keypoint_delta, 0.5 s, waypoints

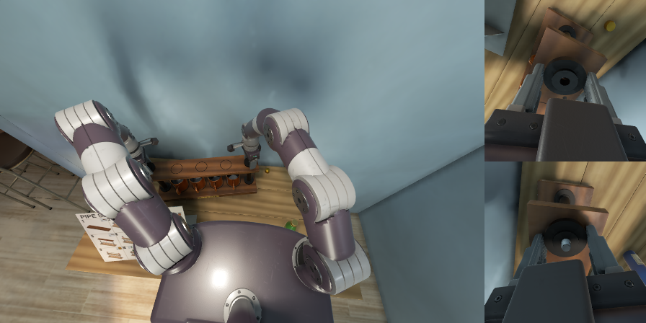R 37 731 473, 1 100 0, 39 0 -92, 57. L -438 704 424, 0 100 1, -38 -1 92, 57. Base. Camera 970, 0 84 54, 100 0 0

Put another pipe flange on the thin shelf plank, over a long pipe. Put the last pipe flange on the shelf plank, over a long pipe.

R499501500506499488497499513 L500504502502500486492500509 B500500500
